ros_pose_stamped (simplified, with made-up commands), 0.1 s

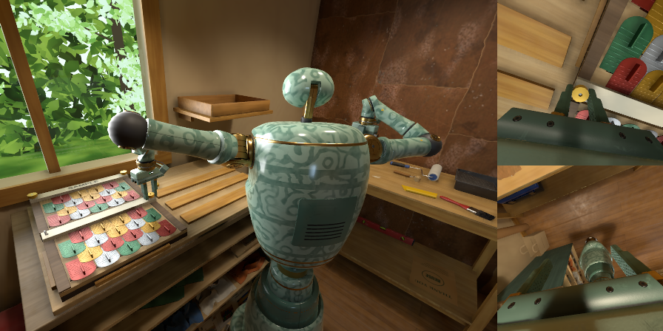R 337 -431 240, 0 1 -100, -86 -50 -1, 110. L 222 559 78, -1 1 -100, -71 70 1, 28. Base. Camera -611 336 567, 90 -19 -40, -18 -98 6
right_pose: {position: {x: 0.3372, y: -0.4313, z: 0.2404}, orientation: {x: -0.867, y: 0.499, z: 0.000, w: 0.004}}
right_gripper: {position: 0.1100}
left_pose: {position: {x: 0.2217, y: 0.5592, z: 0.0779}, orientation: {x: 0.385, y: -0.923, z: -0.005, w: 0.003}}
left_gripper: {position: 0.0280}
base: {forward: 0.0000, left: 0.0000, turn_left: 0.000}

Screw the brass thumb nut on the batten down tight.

right_pose: {position: {x: 0.3368, y: -0.4312, z: 0.2404}, orientation: {x: -0.867, y: 0.499, z: 0.000, w: 0.004}}
left_pose: {position: {x: 0.2211, y: 0.5598, z: 0.0785}, orientation: {x: 0.393, y: -0.920, z: -0.005, w: 0.004}}
left_gripper: {position: 0.0400}
base: {forward: -0.0001, left: 0.0000, turn_left: 0.001}
